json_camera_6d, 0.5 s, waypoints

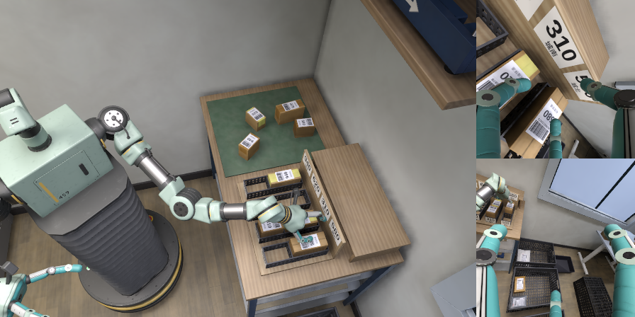R -394 330 786, 93 28 22, -13 85 -51, 142, tips 0 -82 147, 71 41 147, -71 41 147. L 263 235 1244, 72 31 62, 68 -49 -55, 79, tips 0 48 146, 41 -24 147, -41 -24 146. Base. Camera 1317, -1 -56 -83
{"right": {"position": [-0.394, 0.330, 0.786], "rotation": [0.334, -0.450, -0.828, -0.132, 0.848, -0.514], "gripper": 0.142, "thumb": [0.000, -0.082, 0.147], "index": [0.071, 0.041, 0.147], "middle": [-0.071, 0.041, 0.147]}, "left": {"position": [0.263, 0.235, 1.244], "rotation": [-0.134, -0.811, 0.569, 0.677, -0.495, -0.545], "gripper": 0.079, "thumb": [0.000, 0.048, 0.146], "index": [0.041, -0.024, 0.147], "middle": [-0.041, -0.024, 0.146]}, "base": [0.000, 0.000, 0.000]}

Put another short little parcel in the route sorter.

{"right": {"position": [-0.393, 0.329, 0.786], "rotation": [0.333, -0.450, -0.829, -0.132, 0.848, -0.513], "gripper": 0.142, "thumb": [0.000, -0.082, 0.147], "index": [0.071, 0.041, 0.147], "middle": [-0.071, 0.041, 0.147]}, "left": {"position": [0.225, 0.060, 1.367], "rotation": [0.236, -0.798, 0.554, 0.662, -0.285, -0.693], "gripper": 0.079, "thumb": [0.000, 0.048, 0.146], "index": [0.041, -0.025, 0.147], "middle": [-0.041, -0.024, 0.146]}, "base": [0.000, 0.000, 0.000]}
